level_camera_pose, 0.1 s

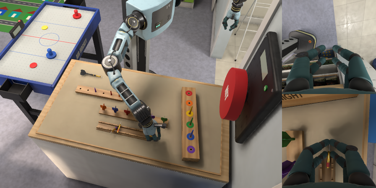R 75 1097 516, 34 94 -8, -22 0 -97, 0, tips 19 -5 131, 19 8 131, -19 10 131, -19 -11 131. L 616 1019 1315, -2 100 -2, 91 1 -41, 16, tips 19 16 131, 19 -16 131, -19 -16 131, -19 16 131. Base. Camera 1142, 0 81 58, 100 0 0
R519774379534594492478500403000t500500500i500500500m500500500r500500500 L654755579498600498591501459016t500500500i500500500m500500500r500500500 B500500500

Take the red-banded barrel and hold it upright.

R519772379t500503499i500496498m500494498r500507498 Lt500501500m500501500
